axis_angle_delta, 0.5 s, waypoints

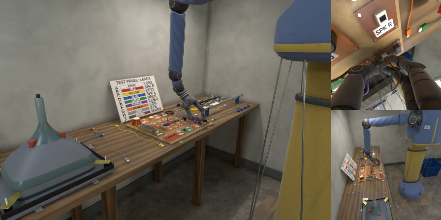R -49 -693 768, -26 60 -76, -85 24 47, 0, tips 0 -7 174, 15 17 180, -15 1 174. Base. Camera 960 194 1232, -59 -75 -29, -78 62 0

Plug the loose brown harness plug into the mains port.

position: -0.2 -0.1 0.2; rotation: -0.23 -0.46 0.86 0.6; thumb: 0.0 -0.3 -0.1; index: 0.0 -0.5 -0.4; middle: 0.0 1.1 0.2
base: 0.0 0.0 0.0
